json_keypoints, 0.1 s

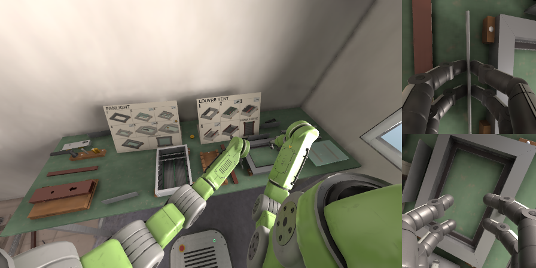R 437 -501 140, 30 -25 -92, -90 -39 -19, 36, tips 18 -26 147, 18 26 147, -18 26 147, -18 -26 147. L 496 -310 43, 34 -29 -89, 0 -95 31, 0, tips 18 6 146, 18 -9 146, -18 -7 146, -18 8 146. Base. Camera 110 -17 742, 64 -12 -76, -18 -98 0
{"right": {"points": [400.7, -470.8, 249.8, 462.2, -490.4, 144.9, 412.2, -512.3, 134.4], "thumb": [18.4, -26.0, 146.6], "index": [18.4, 25.6, 146.5], "middle": [-18.4, 25.6, 146.5], "ring": [-18.4, -25.6, 146.5]}, "left": {"points": [454.7, -274.8, 150.2, 495.8, -319.5, 46.2, 495.8, -300.5, 39.9], "thumb": [18.4, 6.2, 146.2], "index": [18.4, -8.6, 146.4], "middle": [-18.4, -7.1, 146.5], "ring": [-18.4, 7.7, 146.2]}, "base": [0.0, 0.0, 0.000]}

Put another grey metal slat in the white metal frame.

{"right": {"points": [400.5, -470.6, 250.0, 462.0, -490.2, 145.1, 412.1, -512.1, 134.6], "thumb": [18.4, -25.9, 147.1], "index": [18.4, 25.7, 146.9], "middle": [-18.4, 25.7, 146.9], "ring": [-18.4, -25.7, 146.9]}, "left": {"points": [454.9, -267.0, 178.1, 496.0, -311.6, 74.1, 496.0, -292.6, 67.9], "thumb": [18.4, -6.7, 139.8], "index": [18.4, 11.0, 136.7], "middle": [-18.4, 12.6, 136.2], "ring": [-18.4, -10.5, 136.8]}, "base": [0.0, 0.1, 0.000]}
